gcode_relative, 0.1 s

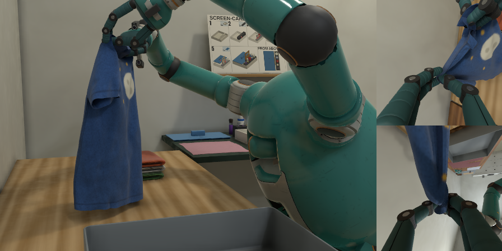R 515 -41 398, 42 87 -26, -90 44 0, 0, tips 0 -9 145, 12 6 147, -12 6 147. L 564 73 417, 72 -45 -53, -63 -10 -77, 0, tips 0 6 146, 12 -1 147, -12 -4 148. Base. Camera 686 1007 357, -30 -94 -14, -95 30 0

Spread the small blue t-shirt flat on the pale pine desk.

T1 G91 G1 X1.7 Y3.4 Z-3.9 A0.6 B-0.2 C-0.6 S0.0
T2 G91 G1 X2.6 Y1.0 Z3.9 A2.4 B-0.9 C-1.6 S0.0
